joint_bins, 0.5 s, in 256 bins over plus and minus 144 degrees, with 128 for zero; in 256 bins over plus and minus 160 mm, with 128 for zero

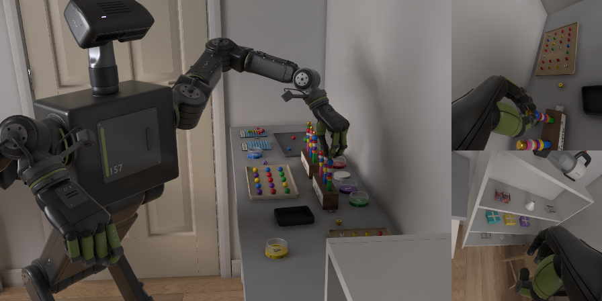R joints 80 80 -55 132 81 -82 43, 388 -285 240, 1 1 -100, 99 16 1, 13, tips 17 27 106, 18 67 107, 7 44 74, -10 40 66, -21 39 60. L joints 59 124 -71 112 117 -43 -24, 285 538 163, 0 0 -100, -99 11 0, 4, tips 16 -37 124, 24 -54 125, 6 -57 125, -9 -41 57, -21 -40 52. Torso joints 373. Base. Camera 1013 -620 660, -66 67 -34, 72 69 -4

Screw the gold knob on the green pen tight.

128 128 128 128 128 128 128 35 128 128 128 128 128 128 128 128 128 128 128 128 128 128 128 136 114 127 108 140 96 82 0 128 128 128 128 128 128 128 128 128 127 127 128 128 128 128 128 128 128 128
